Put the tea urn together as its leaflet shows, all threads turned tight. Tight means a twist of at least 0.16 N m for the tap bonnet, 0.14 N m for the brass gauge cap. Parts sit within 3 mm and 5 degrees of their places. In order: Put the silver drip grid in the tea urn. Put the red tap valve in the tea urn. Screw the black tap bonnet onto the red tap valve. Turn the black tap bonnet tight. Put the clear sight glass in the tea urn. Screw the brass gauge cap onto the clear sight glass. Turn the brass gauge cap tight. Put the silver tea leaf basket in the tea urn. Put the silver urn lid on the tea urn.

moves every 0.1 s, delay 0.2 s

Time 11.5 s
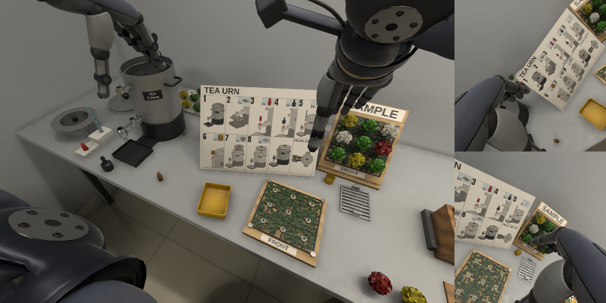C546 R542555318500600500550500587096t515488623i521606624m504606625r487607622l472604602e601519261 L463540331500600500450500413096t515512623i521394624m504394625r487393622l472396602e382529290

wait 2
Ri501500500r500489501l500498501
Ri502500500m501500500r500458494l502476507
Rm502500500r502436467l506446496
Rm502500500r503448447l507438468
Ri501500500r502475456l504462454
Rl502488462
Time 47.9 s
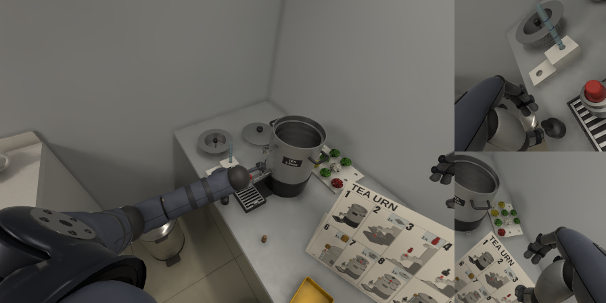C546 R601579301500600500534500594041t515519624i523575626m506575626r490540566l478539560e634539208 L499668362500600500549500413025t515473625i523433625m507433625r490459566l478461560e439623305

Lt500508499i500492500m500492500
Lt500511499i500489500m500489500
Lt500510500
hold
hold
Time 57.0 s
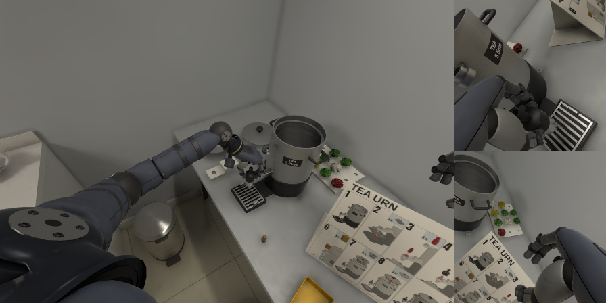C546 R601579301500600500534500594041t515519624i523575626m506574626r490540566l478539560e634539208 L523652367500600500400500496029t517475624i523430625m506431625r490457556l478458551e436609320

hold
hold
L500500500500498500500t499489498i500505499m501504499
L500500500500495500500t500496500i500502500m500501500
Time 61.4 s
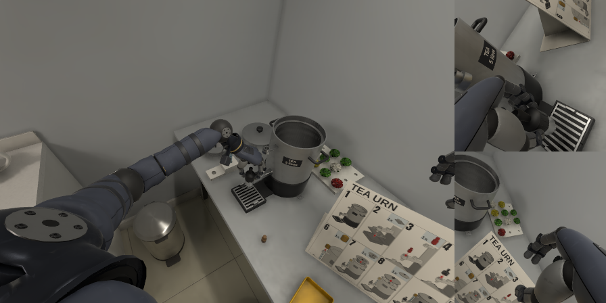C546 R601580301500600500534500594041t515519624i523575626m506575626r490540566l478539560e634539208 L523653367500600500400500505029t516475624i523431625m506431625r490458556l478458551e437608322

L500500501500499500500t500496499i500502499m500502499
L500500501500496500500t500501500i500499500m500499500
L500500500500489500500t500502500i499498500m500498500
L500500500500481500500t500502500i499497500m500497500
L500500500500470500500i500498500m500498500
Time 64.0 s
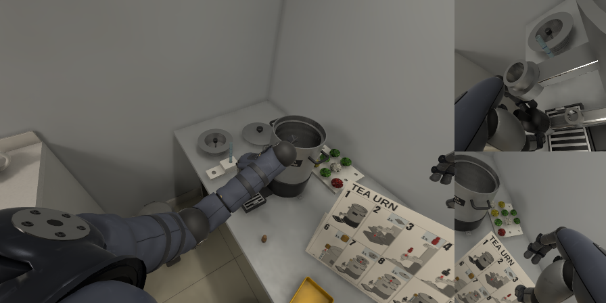C546 R601579301500600500534500594041t515519624i523575626m506575626r490540566l478539560e634539208 L523652367500600500575500434036t515479625i524428625m506428625r490459565l479461559e479622302

L499500500500511500500t500499500i500501500m500499500
L500500500500519500500t500493498i500502499m500501499r500500499
L499500500500531500500t500488497i499505499m500504499r500500497l500500498
L499500500500540500500t500484496i499507498m500507498e456507503
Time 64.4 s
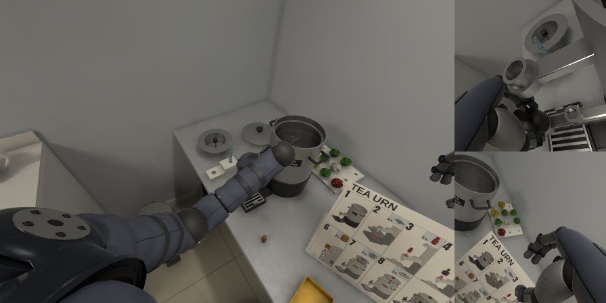C546 R601579301500600500534500594041t515519624i523575626m506574626r490540566l478539560e633539208 L523652367500600500570500428031t516477625i524431626m506430625r490460566l479461559e477623302

L499500500500544499500r500500497l501500497
L499500501500546499500i499507498r500500497
L499500501500546499500t499485496l501499498
L499500501500545499500r500500497l500500498
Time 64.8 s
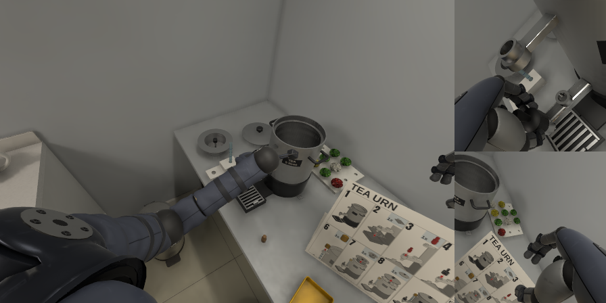C546 R601579301500600500534500594041t515519624i523575626m506575626r490540566l478539560e633539208 L523652367500600500521500402029t516475624i524431625m506431625r490460563l479461557e460626304

L499500501500545500500l500500498e459483516
L499500501500546500500
L499500501499546499500r500499497l500499498
L499500501499545499500
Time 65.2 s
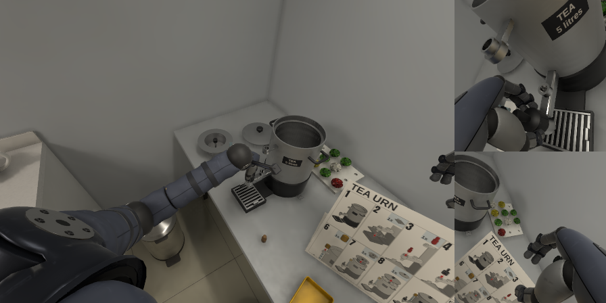C546 R601579301500600500534500594041t515519624i523575626m506575626r490540566l478539560e634539208 L523653367499600500453500412029t516475624i523431625m506431625r490460560l479460554e442621309

L500500501499545499500
L500500501499544499500r500499498l500499498
L500500501500537499500
L500500501500527499500
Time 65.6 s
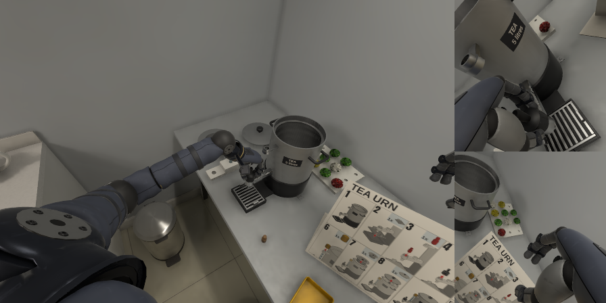C546 R601579301500600500534500594041t515519624i523575626m506575626r490540566l478539560e634539208 L523653367499600500407499463029t516475624i523431625m506431625r490459557l478459552e434611318

L500499501499515499500r500498499
hold
hold
L500500501500498500500t499488498i500506499m500505499
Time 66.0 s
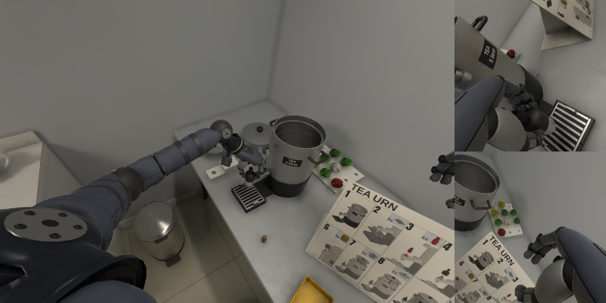C546 R601579301500600500534500594041t515519624i523575626m506575626r490540566l478539560e634539208 L523653367500600500400500504029t516475624i524431625m506431625r490458556l478459551e437607322

L500500501500496500500t500496499i500502499m500502499
L500500501500489500500t500501500i500499500m500499500r500501500
L500500501500479500500t500502500i499498500m500498500
L500500500500467500500i499498500m500498500
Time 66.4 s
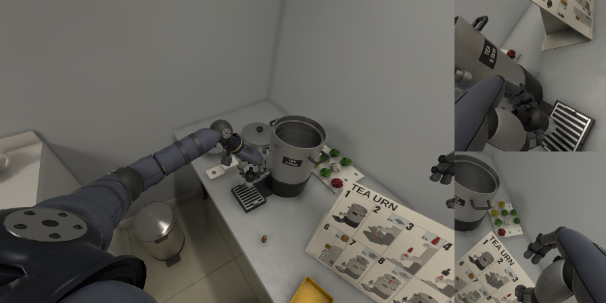C546 R601579301500600500534500594041t515519624i523575626m506574626r490540566l478539560e634539208 L523653367500600500400500502029t516475624i524431625m506430625r490457556l478459551e437607322

L500500499500459500500e495516483
L501500499500456500500
L501500499500454501500
L501500500501454501500
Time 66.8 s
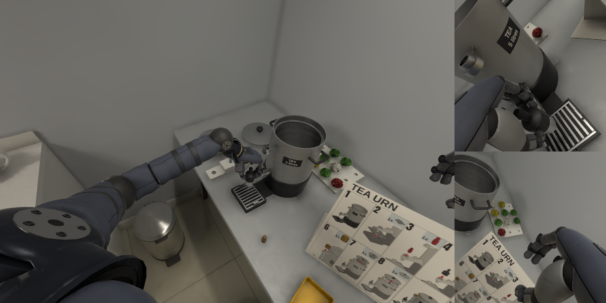C546 R601579301500600500534500594041t515519624i523575626m506574626r490540566l478539560e634539208 L523653367500600499410500457034t515478624i523429625m506428625r490458556l478459551e433612317

L501500500501454501500
L500500500500454501500
L500500500500454501500
L501500499500454501500
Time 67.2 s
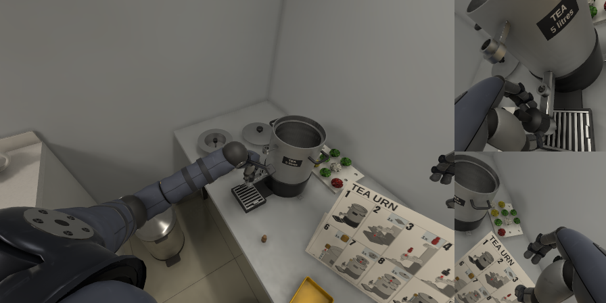C546 R601579301500600500534500594041t515519624i523575626m506575626r490540566l478539560e634539208 L523653367500600499459500409035t515478625i523429625m506428625r490458556l478459551e442621309

L501500499500454501500
L501500500500454501500t501498499
L501500500500456502500e547492499
L501500499500464502500t502498499
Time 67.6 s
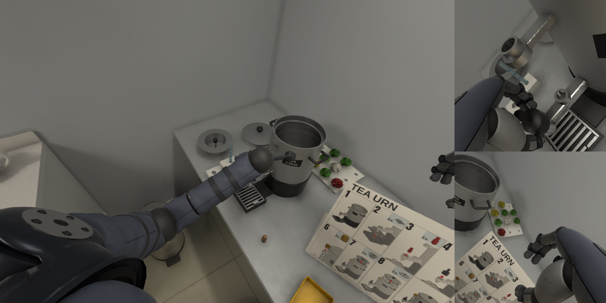C546 R601579301500600500534500594041t515519624i523575626m506574626r490540566l478539560e634539208 L523653367501600500528499404035t515479625i523429625m506428625r490458556l478459551e461625304

L500500499500474501500
L500500499499487501500t501498500
hold
hold
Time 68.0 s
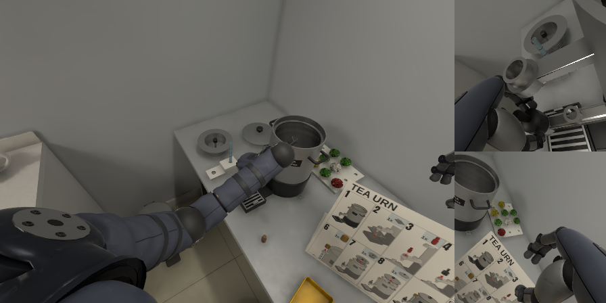C546 R601580301500600500534500594041t515519624i523575626m506574626r490540566l478539560e633539208 L523653367501600500574500433034t516478624i523429625m506428625r490458556l478459551e477622303

L500500499500500500500
hold
Lt499500500i501503500m500503500r500502510l501502509
L499500500500502500500t499501500m500504500
L499500500500504500500i500503500
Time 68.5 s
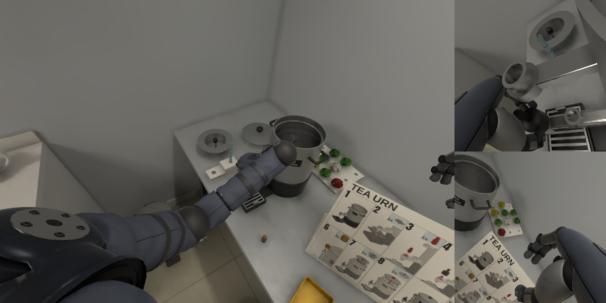C546 R601580301500600500534500594041t515519624i523575626m506574626r490540566l478539560e634539208 L523653367500600500576500436034t517477624i523429625m506428625r490458556l478459551e479622303

L500501500500511500500i500504500m500504500
L500501500500521500500i500499500m500499500
L500500500500532500500t500494499i500502499m500502499l500500499
L500500500499541500500t500488498i499504499m500504499r500500497l500500497e456506504
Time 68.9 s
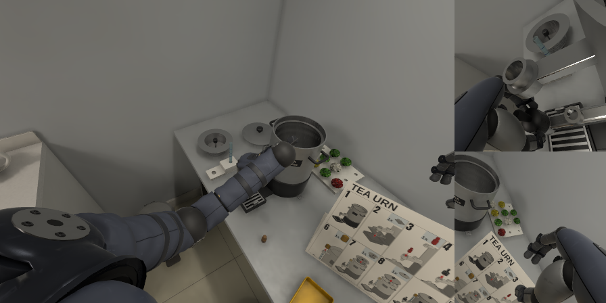C546 R601580301500600500534500594041t515519624i523575626m506575626r490540566l478539560e634539208 L523653367500600500571500429032t516478624i524431625m506431625r490460565l479461559e476623303

L500500500500545499500t500486497i499507499m500507498
L500500500500546499500
L499500500500546499500t500487498i499507499m500507498r500500497l501499498
L500500500500545499500l501499498e456487513
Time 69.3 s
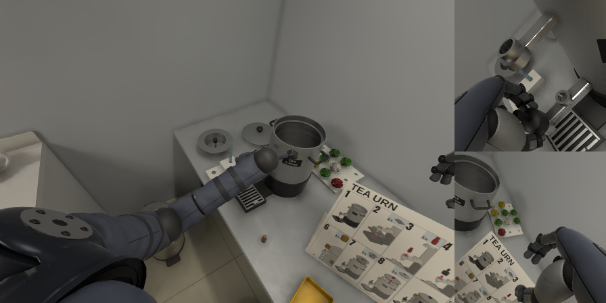C546 R601579301500600500534500594041t515519624i523575626m506575626r490540566l478539560e634539208 L523653367500600500520500402029t516476624i524432625m506432625r490460563l479461557e459625304

L500500501499545500500r500500497l501499498
L500500500499546500500t499487497r499500497l500500498
L500500500499546499500
L499501500499545499500r500499497l500500498
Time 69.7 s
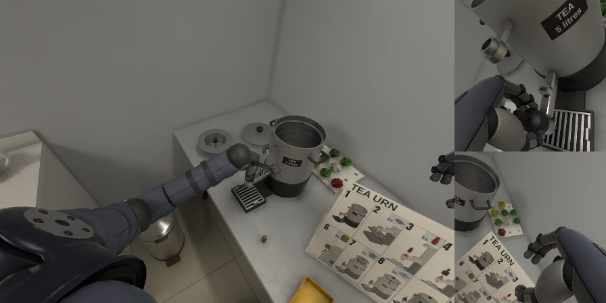C546 R601579301500600500534500594041t515519624i523575626m506575626r490540566l478539560e634539208 L523653367499600500452499412029t516476624i524432625m506432625r491460561l479460555e441620310

L499500501499545499500
L499500501499544499500
L499500501500536499500r499499499l500499499
L500500501500526499500
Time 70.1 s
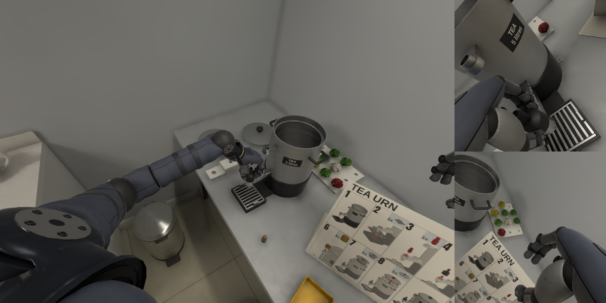C546 R601579301500600500534500594041t515519624i523575626m506574626r490540566l478539560e634539208 L523653367499600500407499464029t516476624i524432625m506432625r490459557l479460553e433610319

L500500501499514499500
Lr500499499l500499499
hold
hold
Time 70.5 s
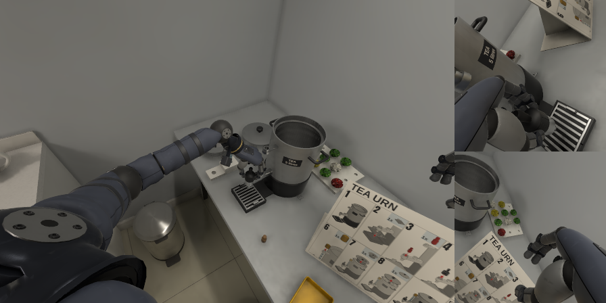C546 R601579301500600500534500594041t515519624i523575626m506575626r490540566l478539560e634539208 L523653367500600500400500504029t516476624i524432625m506432625r490458557l478459552e436606323

hold
hold
L499500501
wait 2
L499500501500498501500t500494499i500503499m500503499
L499500501500496501500t500501500i500501500m500501500
L500500501500489500500t500502500i500499500m500499500
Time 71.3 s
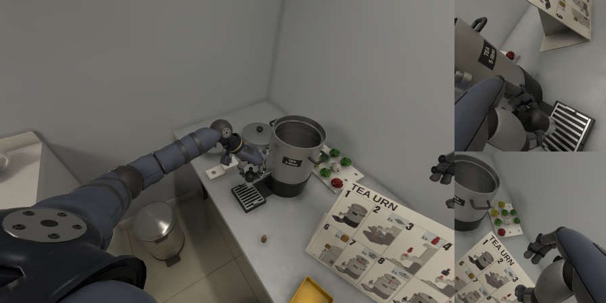C546 R601579301500600500534500594041t515519624i523575626m506575626r490540566l478539560e634539208 L523653367501600500400501504029t516476624i524432625m506432625r490458556l478458551e436606323

L500501501500480500500t500503500i499497500m500498500
L499501500501469500500m500497500
L499500499501460500500e492515484
L500499499500457500500
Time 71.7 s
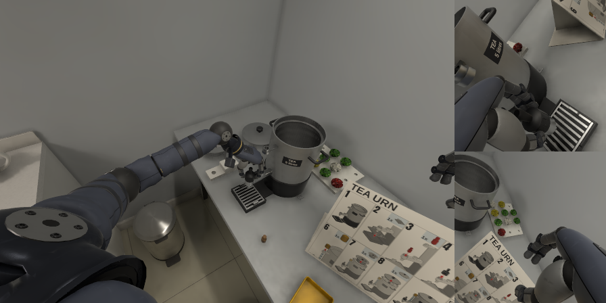C546 R601579301500600500534500594041t515519624i523575626m506575626r490540566l478539560e634539208 L523653367500600499401500487033t516478624i524430626m507430625r490458556l478458551e434607321

L501500499500456500500
L502500499500456500500i500499500
L501500500500456500500r500502502l500501501
L501500500500455501500t499500500r500502506l501502505
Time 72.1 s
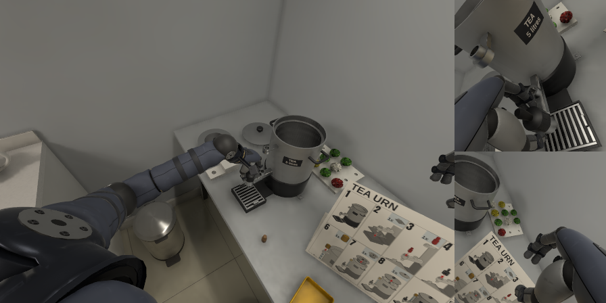C546 R601579301500600500534500594041t515519624i523575626m506575626r490540566l478539560e634539208 L523653367500600500428500430036t516479624i523428626m507428625r490458556l478458551e434615314

L501500499500455501500
L501500499500456501500i500501500r500500503
L501501499500458501500t500499500r500500502
L501501499500465501500r500500501
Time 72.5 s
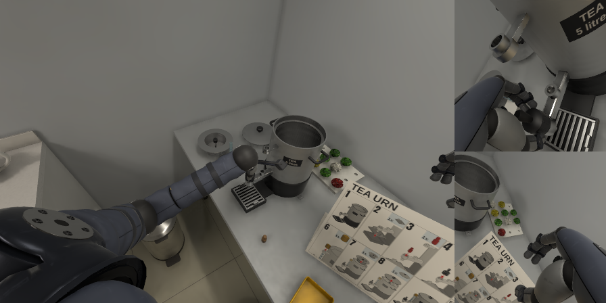C546 R601579301500600500534500594041t515519624i523575626m506575626r490540566l478539560e634539208 L523652367501600500489500401037t515480624i523427626m507428625r490460561l479460555e449623308

L501500499500475501500t501498500
L501500499499487501500
L500500499499496501500
hold
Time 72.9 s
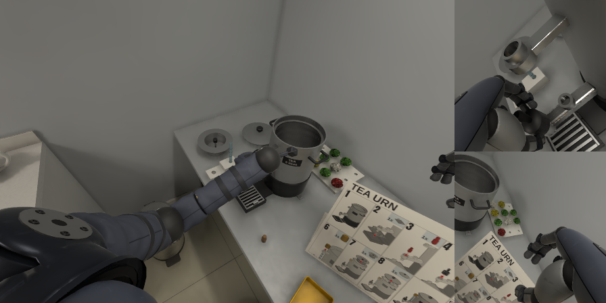C546 R601579301500600500534500594041t515519624i523575626m506575626r490540566l478539560e633539208 L523653367501600500540500408036t515480625i523428626m507428625r490460562l479460556e464625304

L500500500
Li500505500m500505500r500500504l500501504
L500500500500502500500t500499500
L500500500500504500500i500506500m500505500
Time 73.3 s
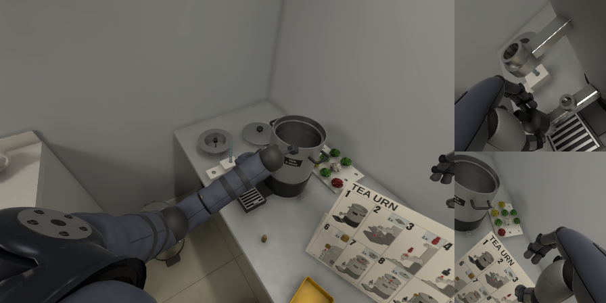C546 R601579301500600500534500594041t515519624i523575626m506575626r490540566l478539560e634539208 L523653367500600500544500410036t515479625i523428626m507428625r490460562l479460556e466625305

L500500500500511500500i500501500m500501500
L500500500500520500500t500493499i500503499m500502499r500500499l500500499
L500500499500531500500t500487497i500505498m500505498r500500497l501500497e466497506
L500500499500540500500t500484496i499507498m500507497
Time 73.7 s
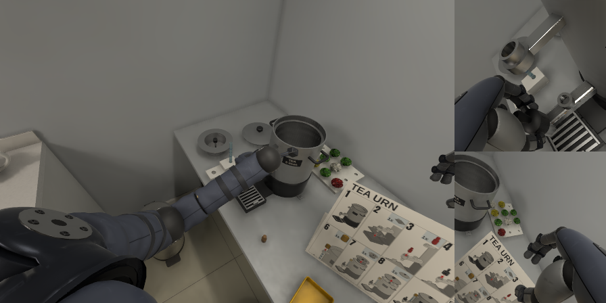C546 R601579301500600500534500594041t515519624i523575626m506575626r490540566l478539560e634539208 L523653367500600500532500405032t515479625i523432626m507432626r490460566l479461560e463625305

L499500500500544499500r500500497l501499497
L499500500500545499500i499508498m499508497r500500497l501500497
L499500500500544500500
L500500500499544500500r500500497l500500498
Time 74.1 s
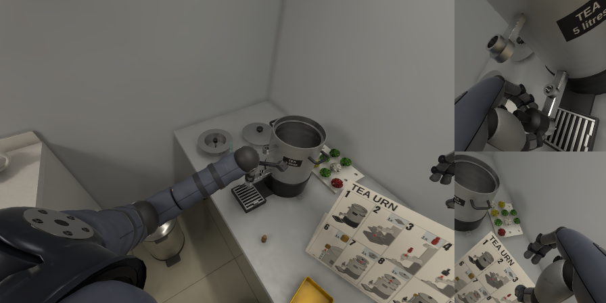C546 R601580301500600500534500594041t515519624i523575626m506575626r490540566l478539560e634539208 L523653367500600500472500404029t516476624i523432625m507433625r490460563l479460556e447623308

L499500500499544499500
L499500501499544499500r500499497l500500498
L499500501499544499500
L499500501500543499500t499486497r500499498l500499498
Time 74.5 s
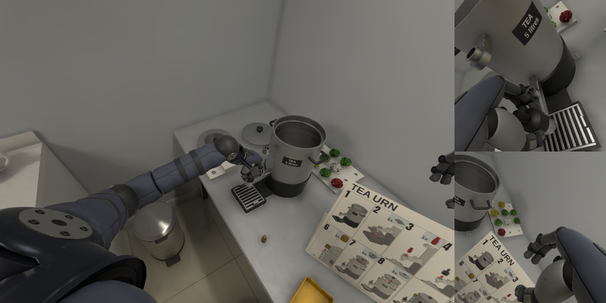C546 R601580301500600500534500594041t515519624i523575626m506575626r490540566l478539560e634539208 L523653367499600500418499443028t516476624i524433625m506433625r490460559l479460554e434614315

L499500501500535499500
L499499501499525499500
L499499501499514500500r499499499l500499499
hold
